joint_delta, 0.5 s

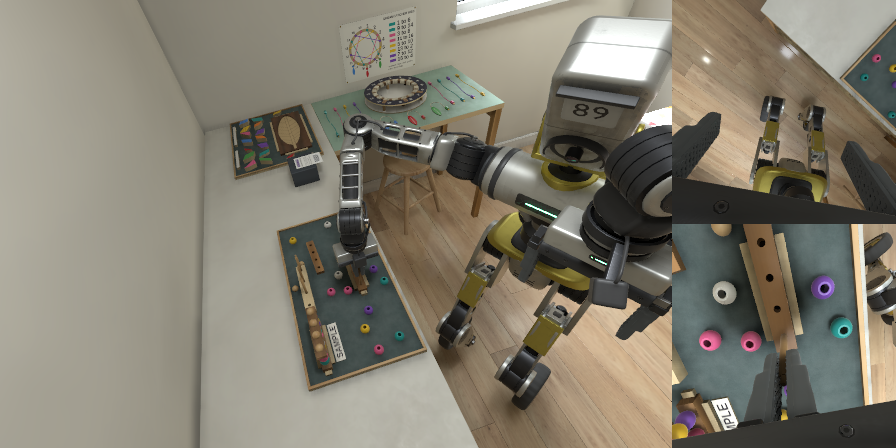R joints 114 69 -124 116 -88 76 -20, 381 -317 99, 0 0 -100, -89 45 0, 7. L joints 157 20 -126 77 -31 103 -137, 382 130 467, 0 0 -100, 0 -100 0, 110. Torso joints 383. Base. Camera 719 132 891, -38 -58 -72, -73 66 -15

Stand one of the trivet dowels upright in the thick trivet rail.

R489500498496497488496517 B500500500
